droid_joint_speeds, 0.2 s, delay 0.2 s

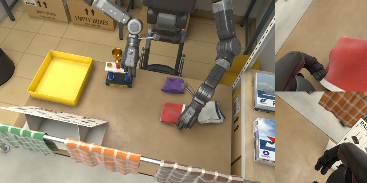R joints 108 31 -118 114 57 -64 95, 477 -96 223, 0 0 -100, 100 0 0, 21, tips 15 29 124, 24 65 125, 6 65 125, -10 40 66, -21 39 59. L joints 44 25 -42 64 50 -57 -11, 590 194 22, -6 4 -100, -86 51 8, 35, tips 15 -21 124, 24 -72 126, 6 -72 125, -10 -39 65, -21 -39 59. Torso joints 391. Base. Camera 1178 69 1173, -53 -11 -84, -22 98 1

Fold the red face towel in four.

[0.00, 0.00, 0.00, -0.01, 0.00, 0.01, -0.01, 0.79, 0.000, 0.000, 0.000, 0.000, 0.000, 0.000, 0.000, 0.000, 0.000, 0.000, 0.000, 0.000, 0.000, 0.000, 0.000, -0.15, 0.05, 0.07, 0.09, 0.04, 0.27, -0.08, 0.63, 0.000, 0.000, 0.000, 0.000, 0.000, 0.000, 0.000, 0.000, 0.000, 0.000, 0.000, 0.000, 0.000, 0.000, 0.000, 0.000, 0.000, 0.000, 0.00]
